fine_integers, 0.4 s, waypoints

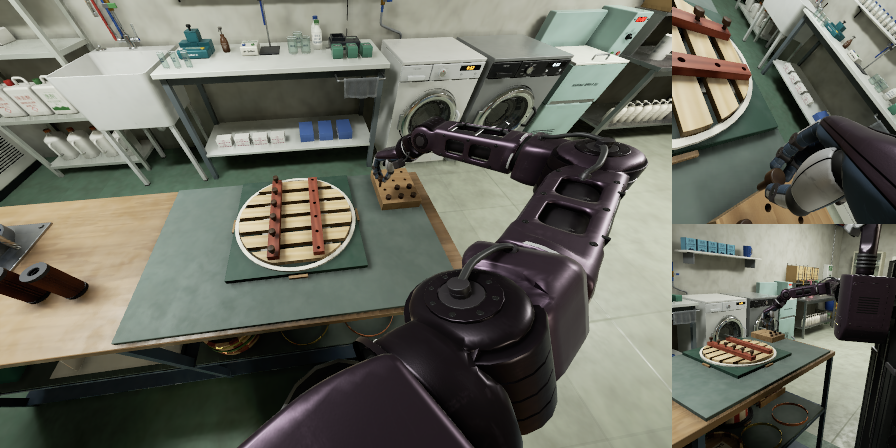R 441 -488 127, 0 0 -100, 100 -1 0, 10, tips 12 29 104, 20 52 105, 4 50 104, -8 34 50, -18 33 45. Base. Head -38 52. Camera 109 -51 570, 49 -38 -78, -62 -78 0
44056,-48780,12715,22341,22033,-50,1010,1242,2857,10422,2014,5222,10530,444,5032,10448,-817,3370,5026,-1770,3294,4537,0,0,0,-6682,8996

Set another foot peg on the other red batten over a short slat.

42107,-38061,12724,19814,24390,74,0,1365,4193,9996,1905,4436,10303,543,4531,10248,-814,3472,4758,-1777,3416,4376,4,15,0,-6680,8995
